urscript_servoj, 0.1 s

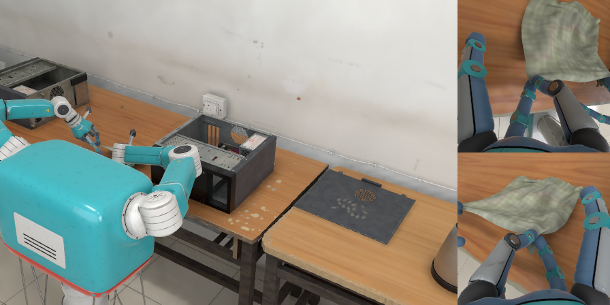R joints 95 -1 -87 74 31 -55 -124, 495 238 70, 66 49 -57, -13 -67 -73, 0, tips 0 -3 124, 75 0 122, 0 8 125, -75 0 122. L joints 38 91 -39 109 -85 50 -8, 490 405 76, 43 -31 -85, 70 -48 53, 0, tips 0 5 125, 77 0 122, 0 -4 127, -75 0 122. Torso joints 325. Camera -761 -968 1137, 73 44 -52, 53 -85 3
servoj([1.6533, -0.0256, -1.5218, 1.2832, 0.5341, -0.9582, -2.1557]) # right
rq_move(255) # right
set_thumb([0.000, -0.003, 0.124]) # right
set_index([0.075, 0.000, 0.122]) # right
set_middle([0.000, 0.008, 0.125]) # right
set_ring([-0.075, 0.000, 0.122]) # right
servoj([0.6636, 1.5891, -0.6865, 1.9012, -1.4758, 0.8661, -0.1409]) # left
rq_move(255) # left
set_thumb([0.000, 0.005, 0.125]) # left
set_index([0.077, 0.000, 0.122]) # left
set_middle([0.000, -0.004, 0.127]) # left
set_ring([-0.075, 0.000, 0.122]) # left
set_torso([0.325])

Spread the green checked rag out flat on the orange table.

servoj([1.6224, -0.0340, -1.4985, 1.2831, 0.6117, -0.9521, -2.1555]) # right
set_thumb([0.000, 0.007, 0.119]) # right
set_index([0.076, 0.000, 0.122]) # right
set_middle([0.000, -0.009, 0.115]) # right
servoj([0.6240, 1.6099, -0.7035, 1.9443, -1.5088, 0.8414, -0.1140]) # left
set_thumb([0.000, -0.008, 0.118]) # left
set_index([0.076, 0.000, 0.122]) # left
set_middle([0.000, 0.017, 0.116]) # left
